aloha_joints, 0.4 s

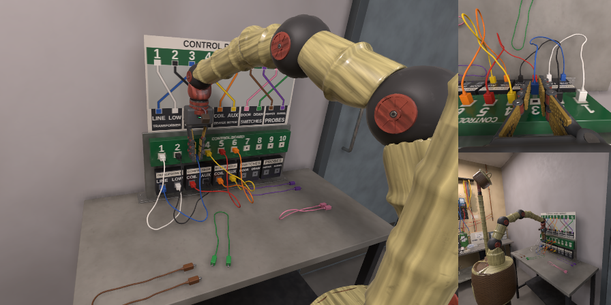R joints -17 30 34 48 0 66 9, 745 216 216, 4 1 -100, -14 99 0, 18. Torso joints 260. Base. Camera -116 371 612, 87 -28 -40, -27 -96 8
[-0.294, 0.516, 0.588, 0.840, -0.007, 1.151, 0.155, 0.13, 0.260, 0.000, 0.000, 0.000]

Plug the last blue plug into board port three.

[-0.291, 0.567, 0.554, 0.796, -0.005, 1.191, 0.143, 0.00, 0.260, 0.000, 0.000, 0.000]
